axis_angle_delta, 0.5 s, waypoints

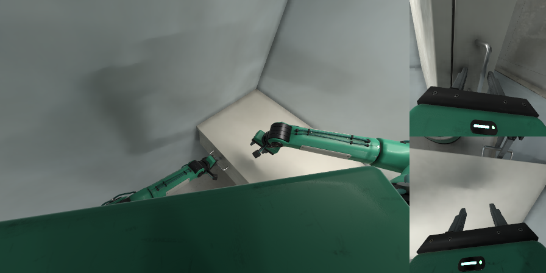R 430 -325 943, 26 0 -97, 69 70 19, 56. L 472 -140 724, 37 -66 -65, -33 56 -76, 48. Base. Camera 122 -12 1610, 52 -8 -85, -14 -99 0

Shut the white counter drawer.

right position: 0.0 0.0 0.0
left position: -3.3 5.7 5.7; rotation: -0.27 0.94 0.22 0.1; gripper: 6.7
base: 0.0 0.0 0.0
